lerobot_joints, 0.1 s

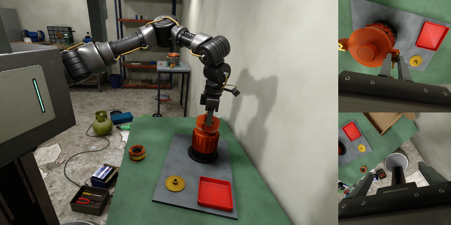R joints 167 -6 -146 82 -25 83 -171, 452 -64 1354, 0 0 -100, 0 -100 0, 110. L joints 121 45 -130 84 -74 23 136, 557 448 1009, 0 0 -100, 19 -98 0, 17. Torso joints 720. Base. Camera 647 -216 1372, -33 83 -45, 92 39 4
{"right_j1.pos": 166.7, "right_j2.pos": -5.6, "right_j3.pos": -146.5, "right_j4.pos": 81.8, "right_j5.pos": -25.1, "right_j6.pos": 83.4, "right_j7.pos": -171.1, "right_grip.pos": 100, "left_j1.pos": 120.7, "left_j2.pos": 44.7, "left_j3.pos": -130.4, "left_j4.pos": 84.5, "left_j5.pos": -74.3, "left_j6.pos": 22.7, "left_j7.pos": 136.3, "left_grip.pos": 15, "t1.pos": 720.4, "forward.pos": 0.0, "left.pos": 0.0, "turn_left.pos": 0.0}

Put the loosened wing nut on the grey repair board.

{"right_j1.pos": 166.8, "right_j2.pos": -5.4, "right_j3.pos": -146.4, "right_j4.pos": 82.1, "right_j5.pos": -25.1, "right_j6.pos": 83.3, "right_j7.pos": -171.1, "right_grip.pos": 100, "left_j1.pos": 122.8, "left_j2.pos": 44.8, "left_j3.pos": -129.8, "left_j4.pos": 86.2, "left_j5.pos": -76.3, "left_j6.pos": 23.4, "left_j7.pos": 136.2, "left_grip.pos": 0, "t1.pos": 720.4, "forward.pos": 0.0, "left.pos": 0.0, "turn_left.pos": 0.0}
